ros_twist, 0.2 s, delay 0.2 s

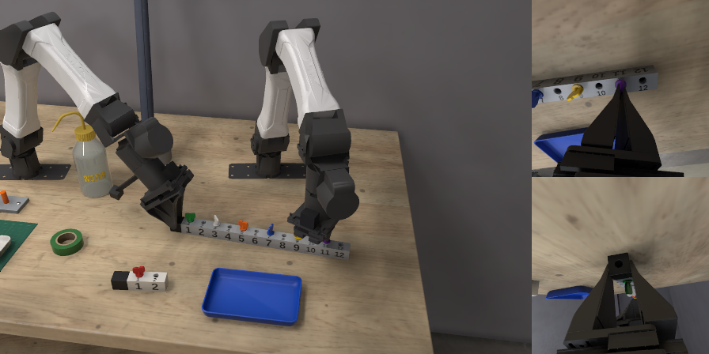R 279 92 20, 16 59 -79, -97 25 0, 25. L 359 407 46, 0 1 -100, 56 83 1, 2. Camera 1117 256 710, -82 3 -57, 3 100 1

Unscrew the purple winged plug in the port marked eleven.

right_twist: {linear: {x: 0.000, y: 0.000, z: 0.000}, angular: {x: 0.00, y: 0.00, z: 0.00}}
right_gripper: {position: 0.014}
left_twist: {linear: {x: 0.000, y: 0.005, z: 0.000}, angular: {x: -0.01, y: -0.02, z: 2.20}}
left_gripper: {position: 0.000}
